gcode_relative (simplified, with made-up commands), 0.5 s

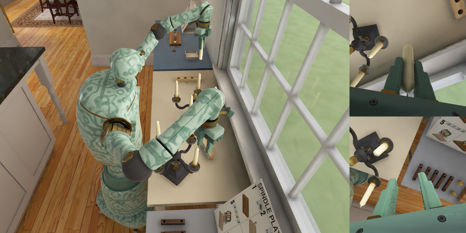R 433 -359 392, 0 0 -100, 58 -82 0, 34. L 532 408 412, -1 -1 -100, 66 75 -1, 18. Base. Camera 296 -880 1023, 4 74 -68, 100 -5 0

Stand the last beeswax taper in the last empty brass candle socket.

T2 G91 G1 X4.7 Y-118.5 Z0.9 A-0.3 B0.2 C-11.1 S14.3
